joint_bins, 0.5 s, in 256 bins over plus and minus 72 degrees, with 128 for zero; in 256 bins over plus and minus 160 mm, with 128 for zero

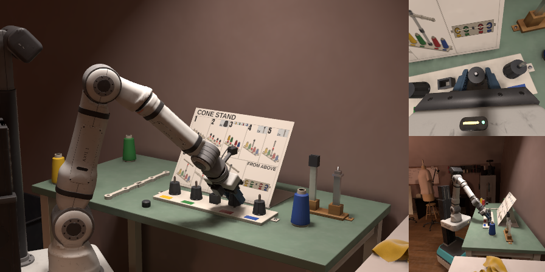R joints 8 8 125 64 23 -87, 580 4 43, 60 26 -76, 40 -92 0, 39. Torso joints 297. Base. Camera -238 -1540 655, 41 89 -23, 91 -42 1

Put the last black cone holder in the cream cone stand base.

128 128 129 130 128 125 68 128 128 128 128
